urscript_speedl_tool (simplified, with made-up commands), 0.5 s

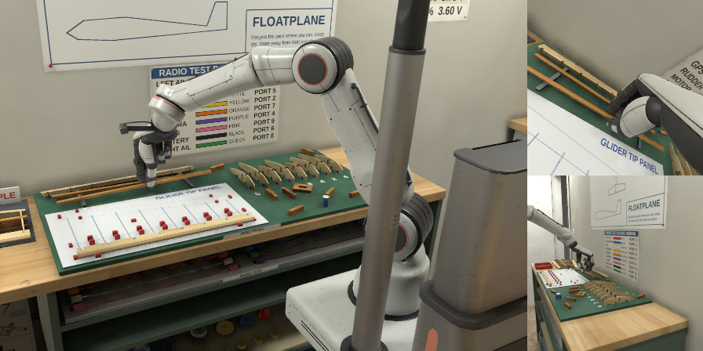R -295 618 1370, -1 100 2, -47 -3 88, 6, tips 21 52 177, 34 79 179, 9 79 178, -14 57 89, -30 56 80. Camera 669, 2 40 92, 100 -4 0

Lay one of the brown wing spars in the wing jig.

speedl(in_tool([0.001, -0.194, -0.054, 0.00, 0.00, 0.02]), a=5)
rq_move(255)
set_thumb([0.000, -0.003, 0.001])
set_index([0.000, 0.000, 0.000])
set_middle([0.000, 0.000, 0.000])
set_ring([-0.002, 0.001, -0.010])
set_little([-0.001, 0.002, -0.008])
